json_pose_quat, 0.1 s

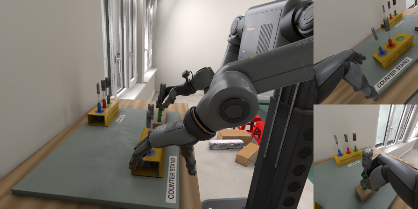R 486 -35 112, 57 17 -81, 39 -92 8, 7, tips 17 33 123, 24 56 125, 6 58 124, -13 41 58. L 523 376 117, -2 -17 -99, -92 40 -5, 96, tips 17 13 122, 30 -110 122, 6 -106 126, -19 -115 118. Base. Camera 593 757 390, -10 -94 -32, -99 10 4
{"right": {"position": [0.486, -0.035, 0.112], "rotation": [0.024, -0.929, -0.201, -0.311], "gripper": 0.007, "thumb": [0.017, 0.033, 0.123], "index": [0.024, 0.056, 0.125], "middle": [0.006, 0.058, 0.124], "ring": [-0.013, 0.041, 0.058]}, "left": {"position": [0.523, 0.376, 0.117], "rotation": [0.053, 0.545, -0.834, 0.065], "gripper": 0.096, "thumb": [0.017, 0.013, 0.122], "index": [0.030, -0.110, 0.122], "middle": [0.006, -0.106, 0.126], "ring": [-0.019, -0.115, 0.118]}, "base": [0.000, 0.000, 0.000]}

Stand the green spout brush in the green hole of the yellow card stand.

{"right": {"position": [0.487, -0.032, 0.135], "gripper": 0.000, "thumb": [0.019, 0.052, 0.117], "index": [0.023, 0.047, 0.121], "middle": [0.006, 0.050, 0.121], "ring": [-0.013, 0.042, 0.056]}, "left": {"index": [0.030, -0.114, 0.119], "middle": [0.006, -0.107, 0.125]}}
